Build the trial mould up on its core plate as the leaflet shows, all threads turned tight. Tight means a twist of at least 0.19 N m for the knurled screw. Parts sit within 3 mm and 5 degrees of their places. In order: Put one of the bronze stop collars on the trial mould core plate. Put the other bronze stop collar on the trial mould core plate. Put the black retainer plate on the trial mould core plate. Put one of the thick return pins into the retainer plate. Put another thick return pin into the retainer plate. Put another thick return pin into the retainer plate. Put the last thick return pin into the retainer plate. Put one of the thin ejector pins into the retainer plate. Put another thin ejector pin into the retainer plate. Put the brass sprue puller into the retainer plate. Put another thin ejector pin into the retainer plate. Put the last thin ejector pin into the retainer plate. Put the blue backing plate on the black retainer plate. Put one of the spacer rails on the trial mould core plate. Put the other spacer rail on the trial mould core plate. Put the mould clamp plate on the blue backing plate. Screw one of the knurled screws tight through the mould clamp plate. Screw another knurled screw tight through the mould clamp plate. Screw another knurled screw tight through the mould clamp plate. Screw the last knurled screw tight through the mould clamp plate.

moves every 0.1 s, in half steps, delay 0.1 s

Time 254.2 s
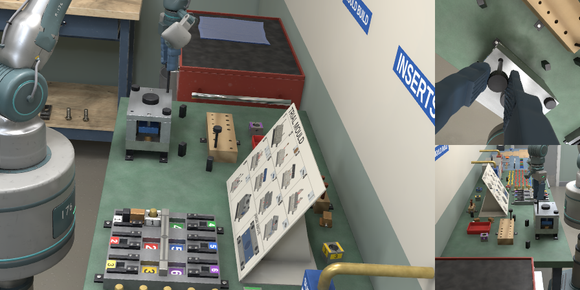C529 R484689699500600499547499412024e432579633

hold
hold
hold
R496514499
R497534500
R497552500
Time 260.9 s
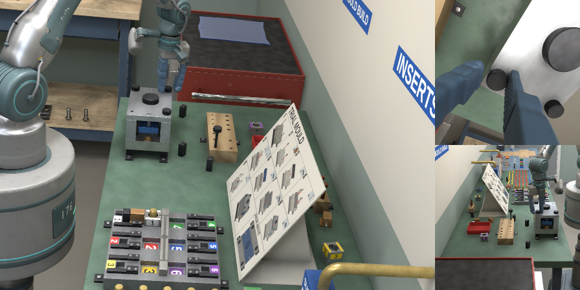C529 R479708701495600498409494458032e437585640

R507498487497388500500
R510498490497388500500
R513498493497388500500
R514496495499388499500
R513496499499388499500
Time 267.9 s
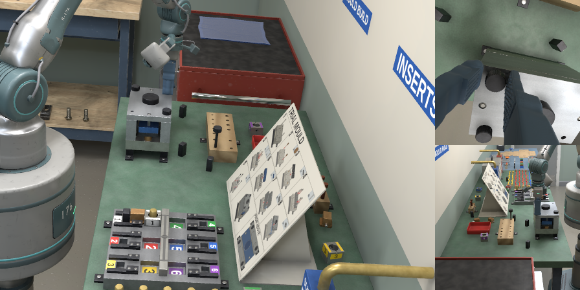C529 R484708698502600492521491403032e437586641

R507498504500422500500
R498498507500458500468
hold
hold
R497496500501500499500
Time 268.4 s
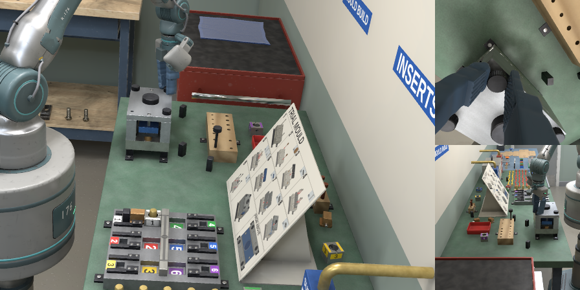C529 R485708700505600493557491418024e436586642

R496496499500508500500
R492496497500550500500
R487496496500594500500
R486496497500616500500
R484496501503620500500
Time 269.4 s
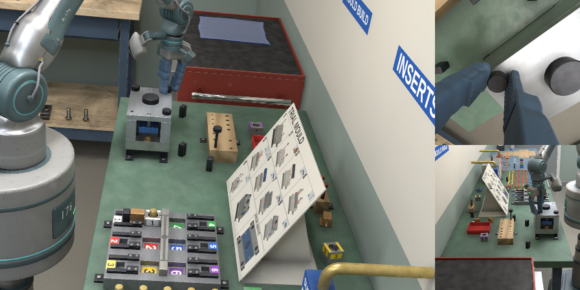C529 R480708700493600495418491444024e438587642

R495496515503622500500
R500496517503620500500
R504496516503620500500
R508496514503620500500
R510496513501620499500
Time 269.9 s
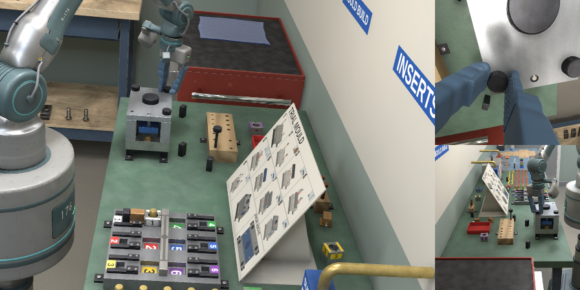C529 R480709703492600503413491549024e438586641

R513494510501622499500
R514494506501622499500
R514494503501620499500
R516494499501620499500
R516494496501620499500
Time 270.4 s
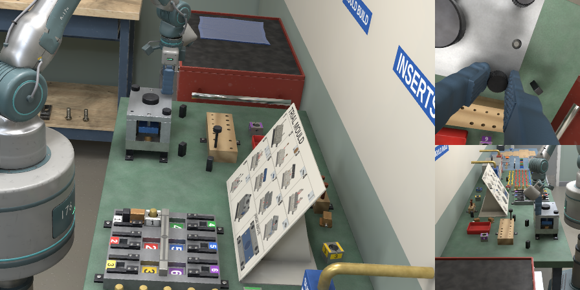C529 R482709705500600508506492599024e437585640

R514494492500620497500
R512494489500620497500
R510494487501620499500
R507494485500622500500
R505494485500614500500
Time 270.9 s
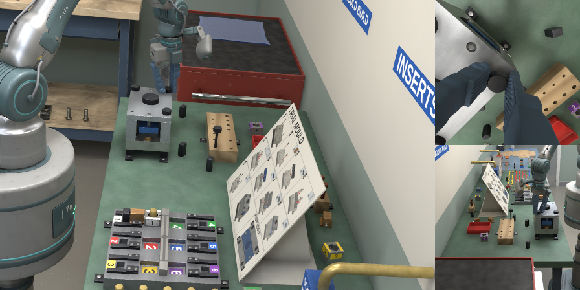C529 R485709704507600504592492538024e436585640

R502494487499580499500
R500494492499544499500
R499494496500520500500
R499494496
hold
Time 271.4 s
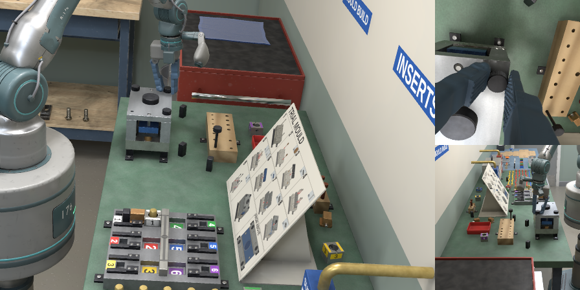C529 R486709702508600499599492488024e436585641

hold
R499494496500500500510
R499494496500500500508
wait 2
R500498503500474500500
R503500509499426499500
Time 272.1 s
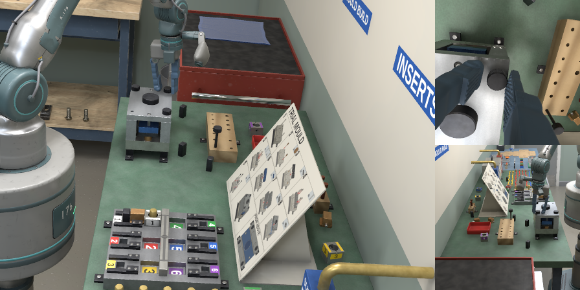C529 R486708702508600499599492490032e436585641

R501500513500392500500
R494498514501382499500
R488496511501380499500
R484496510500380500500
R484496507500380500500
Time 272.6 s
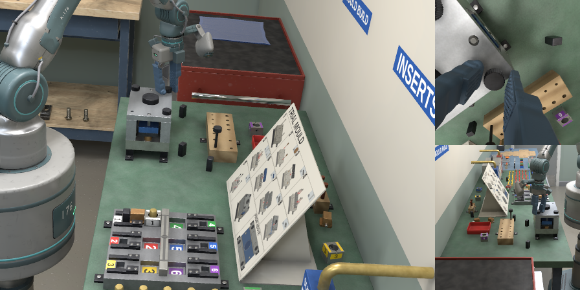C529 R485708705505600506562492578032e436585640

R482498504501380501500
R480498500501380501500
R482498495500380500500
R482496493501382499500
R483496488500382500500
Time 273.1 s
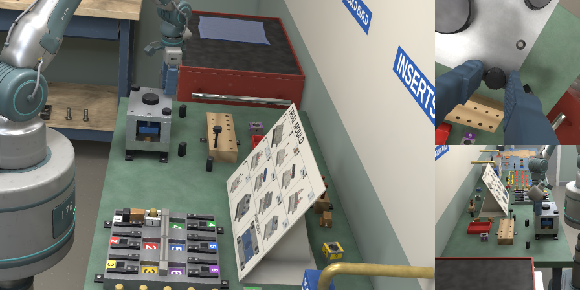C529 R482709706497600508467492594032e437585640

R485496484500380500500
R489498483500380500500
R493498481500380500500
R496498482499382501500
R500496483499382501500
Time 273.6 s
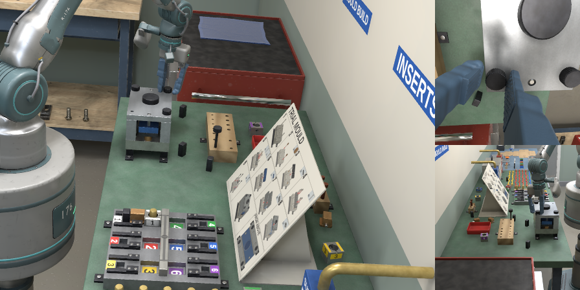C529 R479708703492600501401492511032e437586640

R505496485500380500500
R507498485500380500500
R509498486499382499500
R512498489499382499500
R513496493499380499500
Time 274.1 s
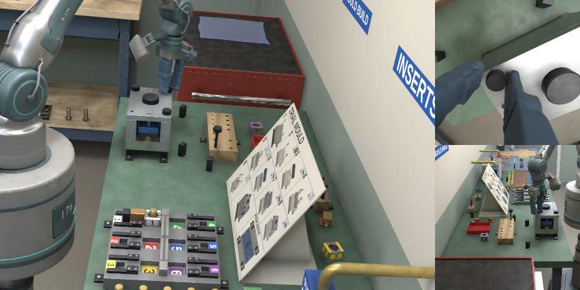C529 R481709699495600493446491416032e438587641

R514496497500380500500
R514496500500382500500
R511498503500404497500
R503498506500440497500
R497496506500472500468
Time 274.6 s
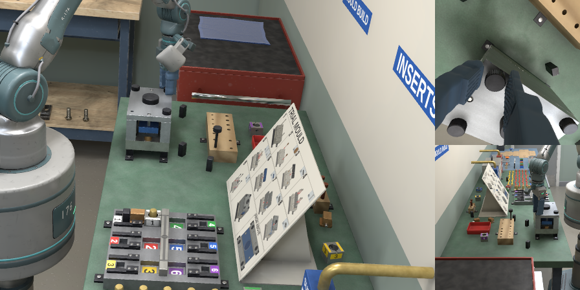C529 R485709699504600492547491412032e437586642

R497496503
hold
hold
hold
hold
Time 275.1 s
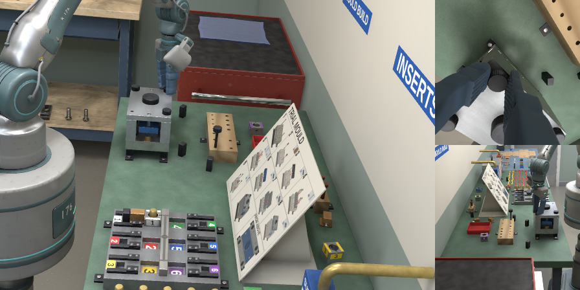C529 R485708700505600492557491418023e436586642

R494496497501528499500
R490496496501574499500
R487496496500608500500
R484496498501618501500
R484496501501620501500
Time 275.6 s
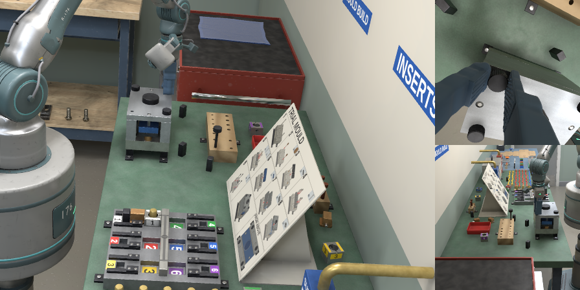C529 R483709699500600491492491401023e437587642

R486496505501620501500
R489496508501620501500
R488496511503620500500
R493496513503620500500
R494496514501620501500
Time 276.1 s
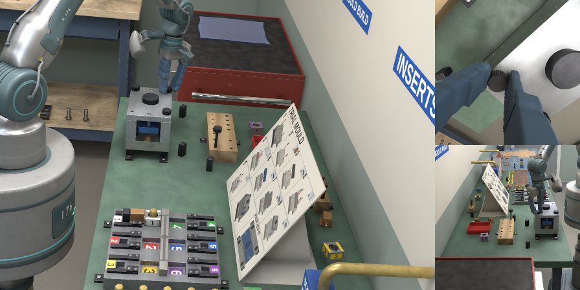C529 R480709701492600496407491464023e438587641

R498496516500620500500
R501496516501620499500
R505496514503618500500
R507496513503618500500
R510496510501620499500
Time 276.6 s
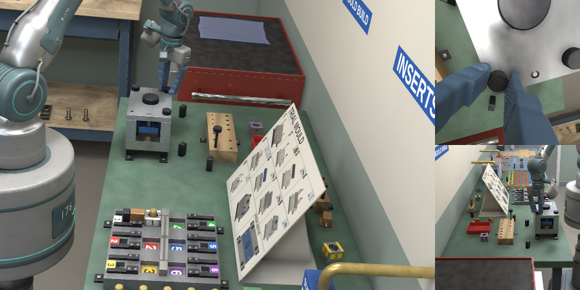C529 R480709704493600504419492559023e438586641

R513496507501620499500
R513496504501620499500
R516496502501620499500
R514496497501620499500
R514496495501620499500
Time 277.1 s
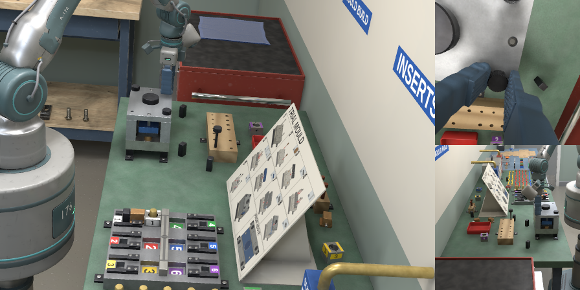C529 R483709705501600508518492598023e437585640

R511496492500620497500
R510496490500618497500
R507496487501618499500
R505494485501620499500
R502494487499598499500
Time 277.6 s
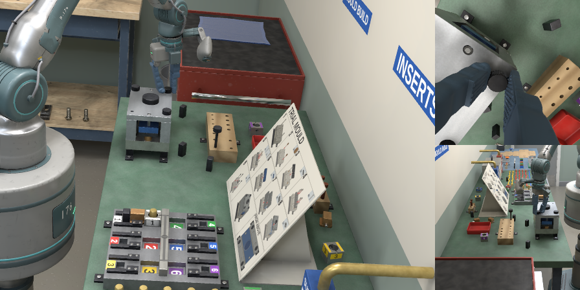C529 R486709703508600502598492516023e436585640

R500494492499560499500
R500494494499528499500
hold
hold
R500494497501500499510
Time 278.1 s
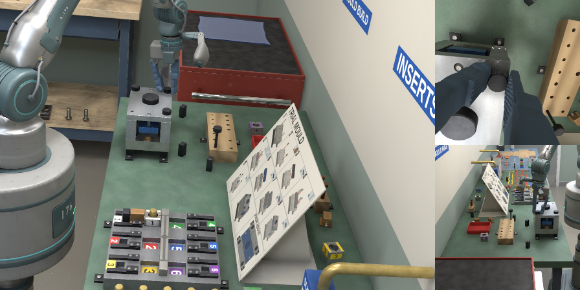C529 R486709702508600499599492488023e436585641

R500494497501500499509
hold
R496498499
R497498500499492499500
R500498506499450499500
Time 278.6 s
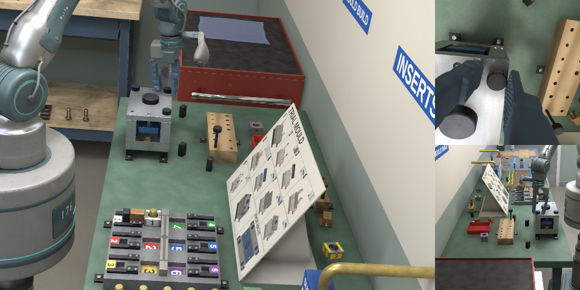C529 R486708702509600499599491488032e436585640

R503498511500404500500
R498498513500384500500
R491498511500382500500
R486496511500380500500
R484496510500380500500
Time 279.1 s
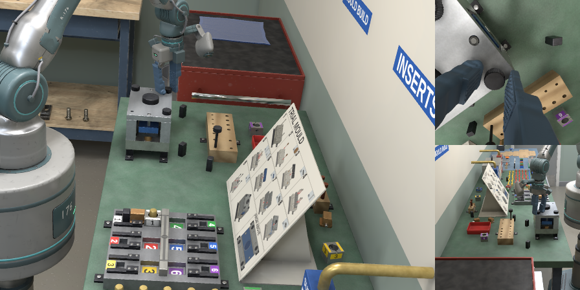C529 R486709705506600506570492571032e436585640

R483496505500380500500
R482498501501380501500
R480498497501380501500
R480498494500382500500
R482496490500382500500
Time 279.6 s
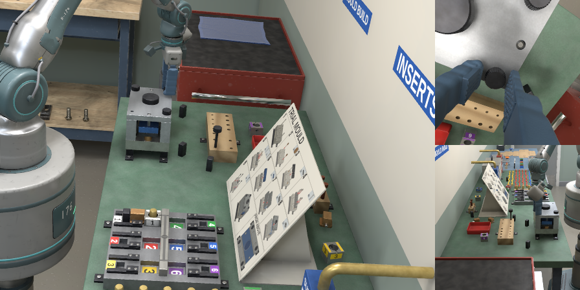C529 R482708706497600508467492594032e437585640

R485496487500380500500
R488498484501380501500
R492498483500380500500
R496498482500380500500
R499496482500380500500
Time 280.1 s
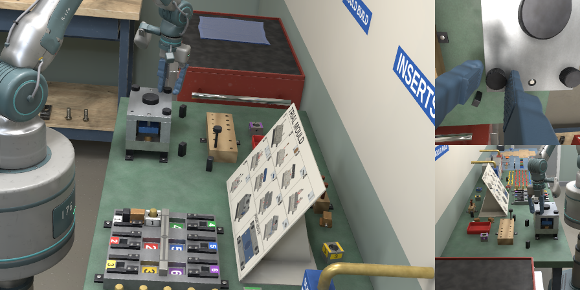C529 R479708703492600501401492511032e438586641

R502496482500382500500
R505496485499382499500
R509498486499382499500
R509498489499388499500
R509498494499420499500
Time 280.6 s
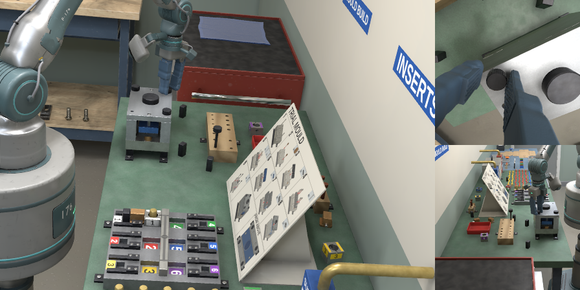C529 R481708699495600493446492416032e437586641

R504496501500458500468
R500496503500484500500
hold
hold
R499496501500510500500
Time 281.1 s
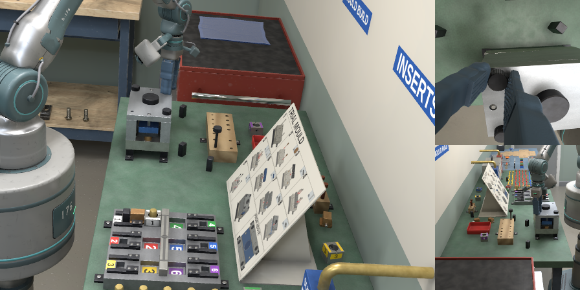C529 R482708699497600491473491404024e437587642

R494496503500550500500
R491498506501594499500
R490496510501616499500
R491496511500620500500
R496496513503620500500
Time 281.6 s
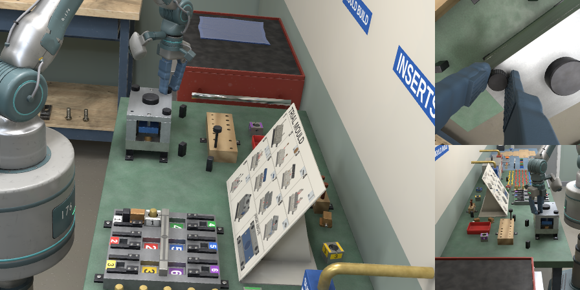C529 R480708700492600495413491452023e438587642

R497496514503620500500
R500496514503620500500
R503496514501620499500
R505496511501620499500
R508496511501620499500
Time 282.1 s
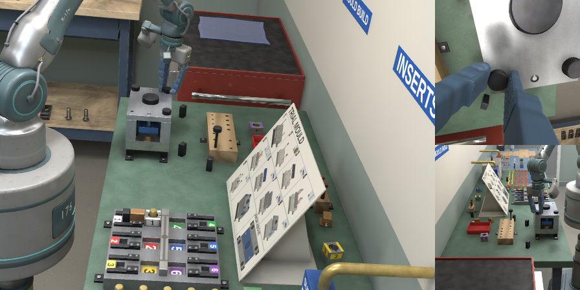C529 R480709704493600504418491556024e438586640

R511496509501622499500
R511496506501622499500
R514496503501620499500
R514496500501620499500
R513496496501620499500
